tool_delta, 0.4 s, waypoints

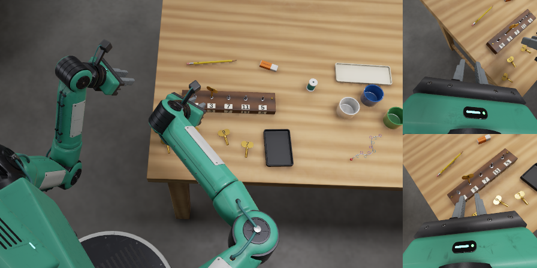R -2 1091 570, 38 73 57, 84 -1 -54, 24. L -215 1060 641, 50 76 41, 63 1 -78, 25. Camera 1212, 1 92 40, 100 -1 0

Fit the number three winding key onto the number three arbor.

R500499498500499500500 L500500500500500500500
